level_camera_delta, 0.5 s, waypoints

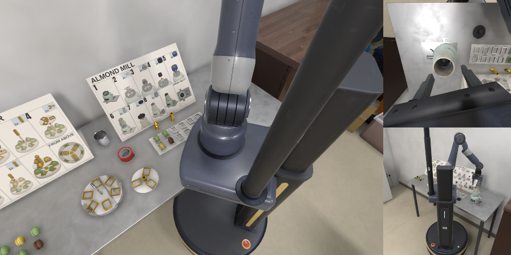R 148 532 712, 0 100 0, -59 0 -81, 68. Base. Camera 747, -2 79 61, 100 2 0

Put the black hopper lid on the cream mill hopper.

R447515497500419500500 B500500500
